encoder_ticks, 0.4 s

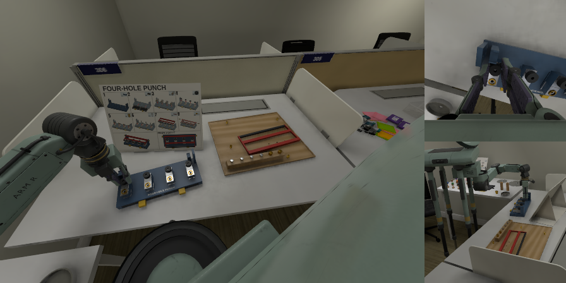R joints -78 94 78 125 -100 -98 134, 599 106 75, 1 1 -100, -3 -100 -1, 24. Torso joints 565. Base. Head -32 48. Camera 223 -42 543, 57 -36 -74, -53 -85 0
1155,3118,2932,3471,911,938,3572,24,565,0,0,2048,1683,2594

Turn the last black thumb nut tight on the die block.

1161,3105,2926,3467,915,923,3708,14,565,0,0,2048,1683,2594
